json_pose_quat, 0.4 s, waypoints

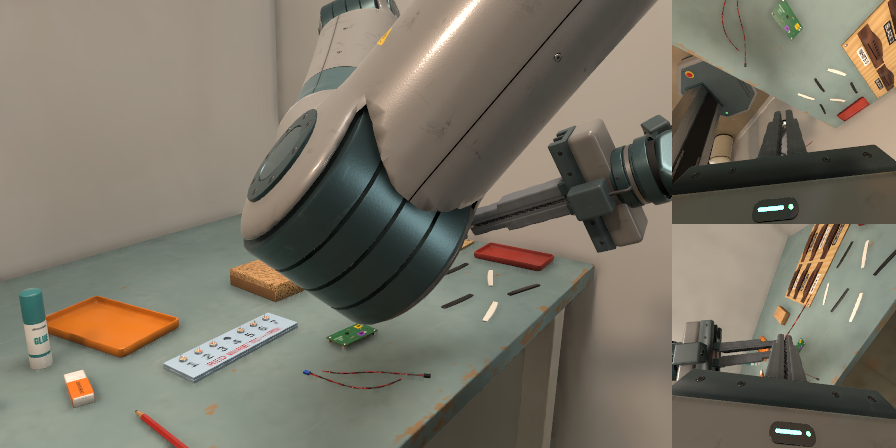R 453 244 970, 74 53 -42, -18 -44 -88, 2. L 457 281 960, 7 -47 -88, 98 -12 14, 9. Camera -168 605 1167, 92 -27 -28, -28 -96 -1
{"right": {"position": [0.453, 0.244, 0.970], "rotation": [0.443, -0.793, 0.285, -0.305], "gripper": 0.002}, "left": {"position": [0.457, 0.281, 0.960], "rotation": [0.207, 0.736, 0.631, -0.131], "gripper": 0.009}}

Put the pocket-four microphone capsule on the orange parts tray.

{"right": {"position": [0.453, 0.249, 0.968], "rotation": [0.444, -0.794, 0.284, -0.304], "gripper": 0.000}, "left": {"rotation": [0.208, 0.736, 0.631, -0.132], "gripper": 0.000}}
